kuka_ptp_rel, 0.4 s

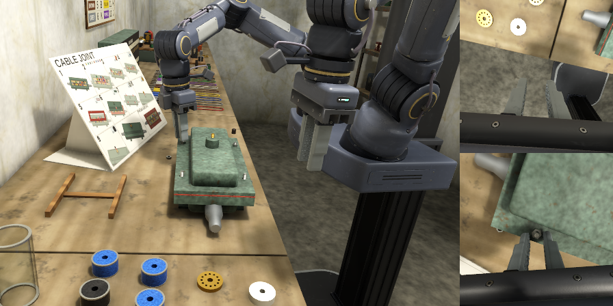R joints -3 67 38 67 -50 78 -150, 532 9 96, -14 2 -99, -33 94 6, 17. L joints 12 12 -17 96 -15 63 -22, 392 434 216, 1 0 -100, 0 -100 0, 26. Torso joints 586. Base. Camera 655 908 427, -25 -89 -38, -97 24 9

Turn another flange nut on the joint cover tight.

R: PTP_REL {A1 0.26, A2 0.67, A3 0.01, A4 0.66, A5 -0.85, A6 -0.54, A7 -3.89}
